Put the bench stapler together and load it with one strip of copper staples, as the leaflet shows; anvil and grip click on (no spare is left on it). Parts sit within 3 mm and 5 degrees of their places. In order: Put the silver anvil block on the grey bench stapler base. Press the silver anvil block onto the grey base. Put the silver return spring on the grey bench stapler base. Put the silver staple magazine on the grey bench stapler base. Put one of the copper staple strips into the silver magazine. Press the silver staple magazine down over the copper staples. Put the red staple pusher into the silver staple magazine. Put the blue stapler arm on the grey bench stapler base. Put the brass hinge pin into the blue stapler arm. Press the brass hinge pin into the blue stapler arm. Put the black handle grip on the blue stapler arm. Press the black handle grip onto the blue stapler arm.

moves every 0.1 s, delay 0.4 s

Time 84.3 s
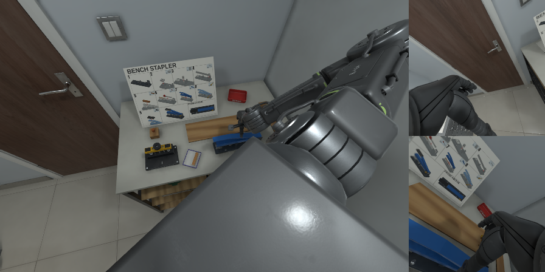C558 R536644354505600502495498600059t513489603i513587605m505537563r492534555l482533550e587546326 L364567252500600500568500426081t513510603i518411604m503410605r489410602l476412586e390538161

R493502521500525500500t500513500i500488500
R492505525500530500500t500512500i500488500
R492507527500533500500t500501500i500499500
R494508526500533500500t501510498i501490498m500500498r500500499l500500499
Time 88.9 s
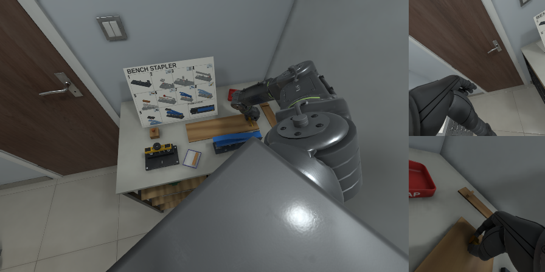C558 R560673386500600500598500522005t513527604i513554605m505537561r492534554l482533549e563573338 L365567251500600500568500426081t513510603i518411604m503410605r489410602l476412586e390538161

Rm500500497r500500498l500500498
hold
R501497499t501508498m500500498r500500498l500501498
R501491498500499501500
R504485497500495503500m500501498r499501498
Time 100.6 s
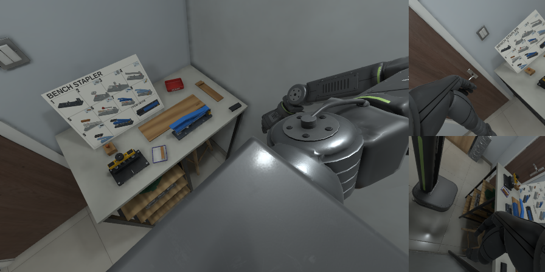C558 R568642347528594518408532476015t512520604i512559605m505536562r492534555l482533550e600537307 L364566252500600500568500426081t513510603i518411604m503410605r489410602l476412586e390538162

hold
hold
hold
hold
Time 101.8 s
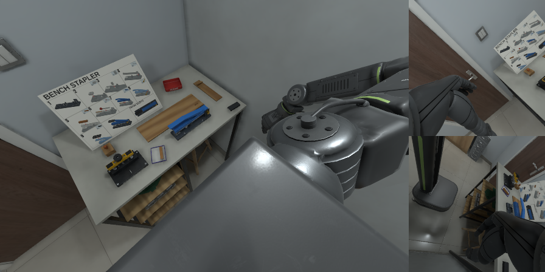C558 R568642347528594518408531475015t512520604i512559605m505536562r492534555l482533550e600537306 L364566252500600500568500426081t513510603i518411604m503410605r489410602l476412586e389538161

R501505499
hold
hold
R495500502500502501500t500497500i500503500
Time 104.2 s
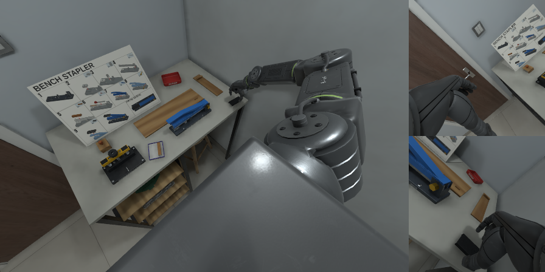C559 R539653408500600498438502578035t512506604i512572605m505536562r492534555l482533550e574563335 L365566251500600500568500426081t513510603i518411604m503410605r489410602l476412586e390538160

hold
hold
R501505498501500500500t500506500i500496500
R501511498
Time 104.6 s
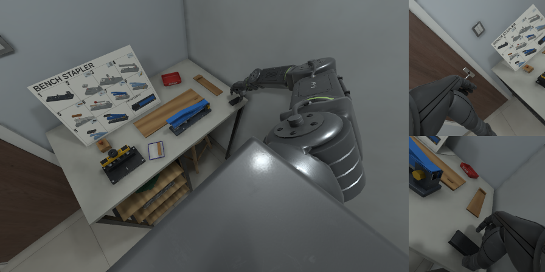C558 R541657411500600499442500581035t512506604i512572605m505536562r492534555l482533550e569569336 L365566251500600500568500426081t513510603i518411604m503410605r489410602l476412586e390538160

R501516498t500506500i500495500
R502517498t500504500i500495500
R501512499t500504500i500495500
Ri500494500
Rt500504500i500494500
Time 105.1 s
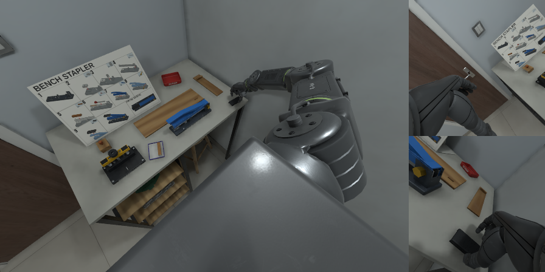C558 R541659411500600500442500581028t512511604i512568605m505536562r492534555l482533550e569570336 L365566251500600500568500426081t513510603i518411604m503410605r489410602l476412586e390538160

R501499499t500504500i500494500
Rt500504500i500494500
Rt500504500i500494500
Rt500501500i500497499
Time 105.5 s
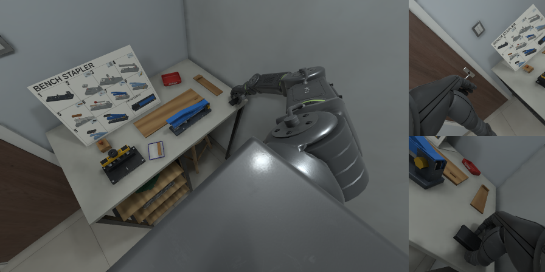C558 R541663411500600500442500581021t513515604i512562606m505536562r492534555l482533550e567575335 L365566251500600500568500426081t513510603i518411604m503410605r489410602l476412586e390538160

Rt500506499i501493498m500500499r500500499l500500499
Rt501511498i502489497m500500497r500500498l501500498
Rt501513497i502489497
Rt501514497i502488497m500500497r500500498l501500498
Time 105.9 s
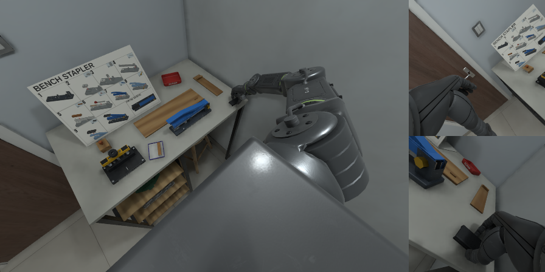C558 R541663411500600500442500581016t513517605i512557606m505536562r492534555l482533550e567575335 L365566251500600500568500426081t513510603i518411604m503410605r489410602l476412586e390538160

Rm500500497r500500498l500500498
R500496499r500500498
R500491499m500500497r500500498l500500498
R495481499
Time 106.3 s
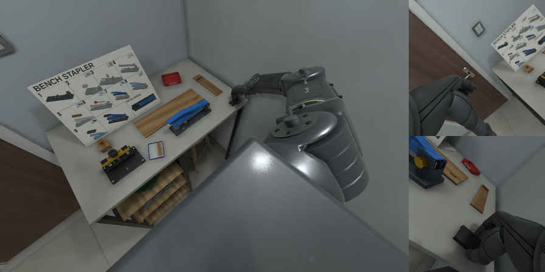C558 R541663411500600500442500581015t513518604i513556605m505536560r492534553l482533548e567575335 L365566251500600500568500426081t513510603i518411604m503410605r489410602l476412586e390538160

R487471498t501512497i501487496m500500497r500500498l500501498
R474462498500499500500
R459458498500498500500m500501498r500500498l500501498
R447456497e495466510
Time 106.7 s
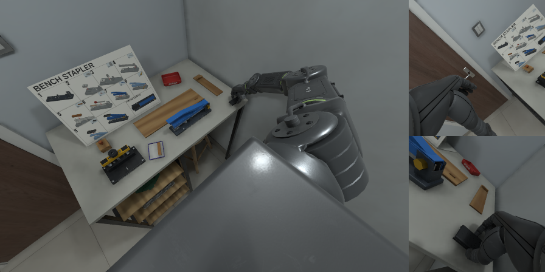C558 R541662411500600500442500581015t513519604i513556605m506537556r492534551l482533546e567574335 L365566251500600500568500426081t513510603i518411604m503410605r489410602l476412586e390538160

R440455495500498500500e491471511
R437455492500498500500i502488497r499501499l500501499
R436456489500498500500
R434464483501498500500
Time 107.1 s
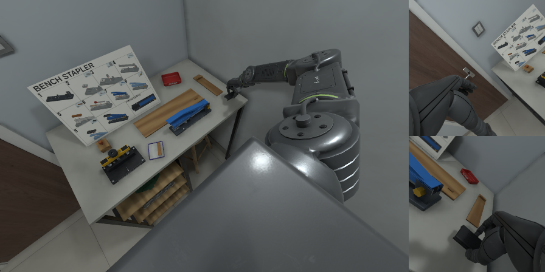C558 R531650411500600500441500580015t513518604i512556605m506537554r492534549l482534544e570564337 L365566251500600500568500426081t513510603i518411604m503410605r489410602l476412586e389538160

R432475476501498500500
R432486467501497500500m500500499r500501499
R435493459500497500500
R441497451500497501500
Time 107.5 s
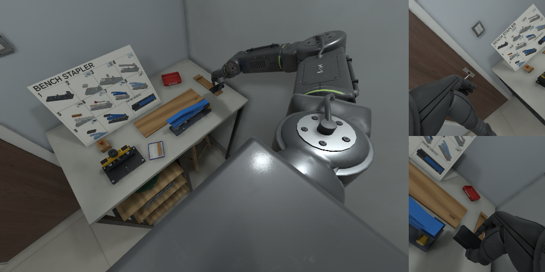C558 R511636409500600500439500579015t513519604i513556605m506538553r491535548l482535543e567556340 L365566251500600500568500426081t513510603i518411604m503410605r489410602l476412586e390538160

R446498444500497501500e480504507
R452499439
R457499436500498501500
R462501438500498501500
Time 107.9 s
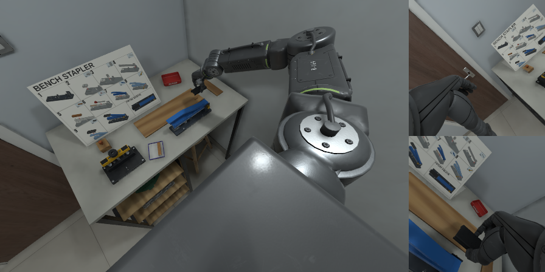C558 R491631400501600501436500577015t513519604i513556605m506538553r491536547l482535543e561555343 L365566251500600500568500426081t513510603i518411604m503410605r489410602l476412586e390538160

R469506446500498500500
R478511459500498500500
R487514474
R495512486
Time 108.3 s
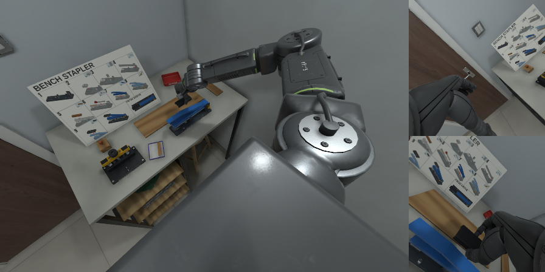C558 R472631378500600501434499575015t513519604i513556605m506538552r491536547l482535542e555557345 L365566251500600500568500426081t513510603i518411604m503410605r489410602l476412586e390538160

R499507494
hold
hold
hold
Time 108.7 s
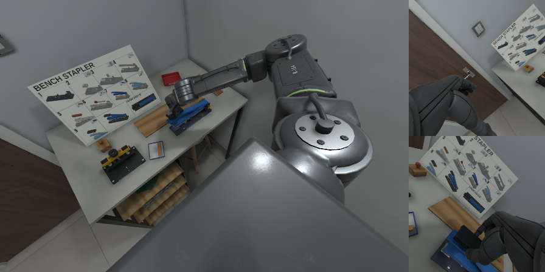C558 R464635366500600502433499574015t513519604i513556605m506538552r491536547l482535542e550561346 L365566251500600500568500426081t513510603i518411604m503410605r489410602l476412586e390538161

R500500500498500499500e495495502
R499501502496500497500
R498503503493500495500
R497503504491500493500
R497503503491500493500
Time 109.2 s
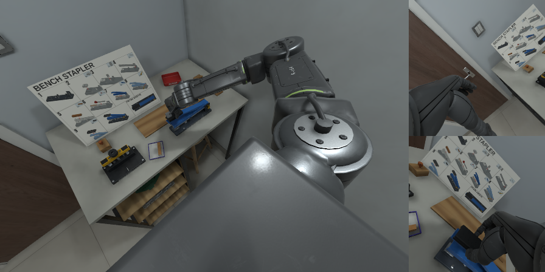C558 R464636365500600501433499574015t513519604i513556605m506538552r491536547l482535542e549562346 L365566251500600500568500426081t513510603i518411604m503410605r489410602l476412586e390538160

R497501503493500495500
R499503501496500497500
R501503500
R502503499
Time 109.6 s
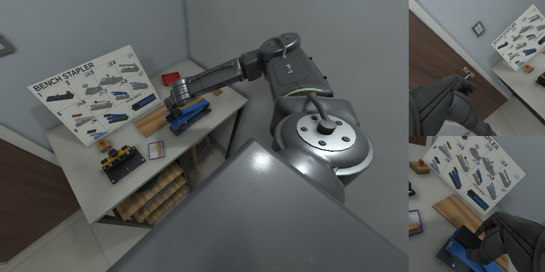C558 R463637365505600495433507574015t513519604i513556605m506538552r491536547l482535542e546560347 L365566251500600500568500426081t513510603i518411604m503410605r489410602l476412586e390538160

R503502498
R503501497
R503501497502500502500
R503501497505500504500
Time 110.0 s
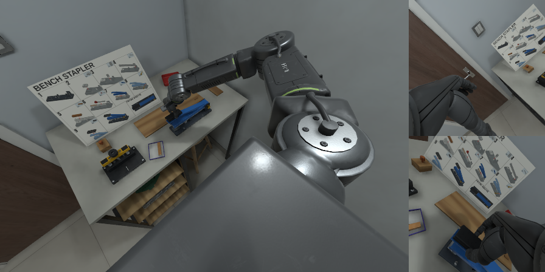C558 R463638366510599488433515573015t513519604i513556605m506538552r491536547l482535542e543559348 L365566251500600500568500426081t513510603i518411604m503410605r489410602l476412586e390538160

R503502497508500507500
R503502498509500508500
R503502498509500509500
R502501498
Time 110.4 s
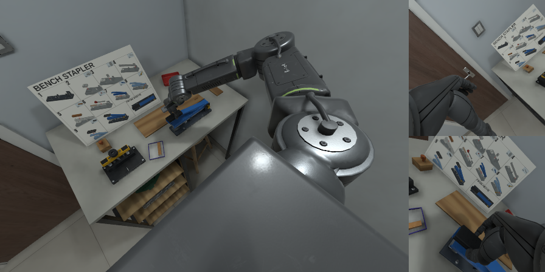C558 R463639366510599488433515573015t513519604i513556605m506538552r491536547l482535542e543560348 L365566251500600500568500426081t513510603i518411604m503410605r489410602l476412586e390538160

hold
hold
hold
hold
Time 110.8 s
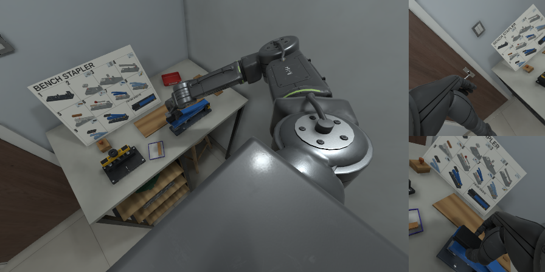C558 R463640365503600497433504574015t513519604i513556605m506538552r491536547l482535542e547562347 L365566251500600500568500426081t513510603i518411604m503410605r489410602l476412586e390538160

Rt501506499i501494499
R501499500t499500500i500499500
Rt500499500i500501500
Rt500498500i500501500
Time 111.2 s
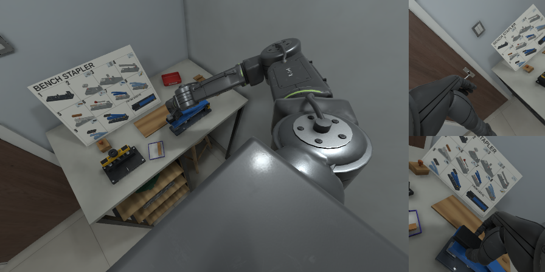C558 R463640365499600501433498574015t513519604i513556605m506538552r491536547l482535542e548563346 L365566251500600500568500426081t513510603i518411604m503410605r489410602l476412586e390538160

Rt500498500i500502500
R501499499t500497500i500503500
Rt500494500i500509500m500499504r500500502l500499503
Rt500496500i500507500m500499505r500499503
Rt500498500m500500505r500498506l501498505
Rm500500505r500499503l500500503
R501498500m500500505l500500502
